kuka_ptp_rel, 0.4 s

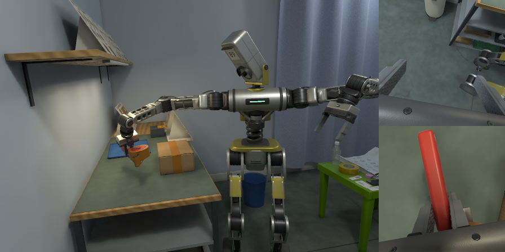R joints 103 100 -111 74 72 -95 109, 197 -699 106, -33 -18 -93, -70 71 11, 22. L joints 115 69 -102 107 118 -74 -34, 434 237 274, 17 -47 -87, -94 -34 0, 110. Torso joints 405. Base. Camera 1435 -100 556, -95 -19 -23, -18 98 -6

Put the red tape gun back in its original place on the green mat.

R: PTP_REL {A1 -6.61, A2 -10.40, A3 -8.57, A4 -24.30, A5 10.37, A6 8.61, A7 10.54}
R: GRIP(0.0)
L: PTP_REL {A1 0.02, A2 0.11, A3 0.02, A4 0.08, A5 0.00, A6 -0.02, A7 -0.02}
